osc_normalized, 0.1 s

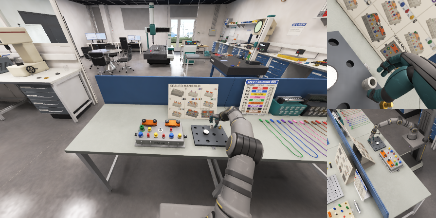R 642 -180 64, 0 0 -100, 98 19 0, 40, tips 13 13 104, 20 66 105, 5 66 106. Base. Camera 27 163 639, 81 4 -59, 5 -100 0

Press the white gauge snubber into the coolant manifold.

[0.000, 0.000, 0.000, 0.000, 0.000, 0.000, 0.00, 0.000, 0.000, 0.000, 0.000, 0.000, 0.000, 0.000, 0.000, 0.000, 0.000, 0.000, 0.000]
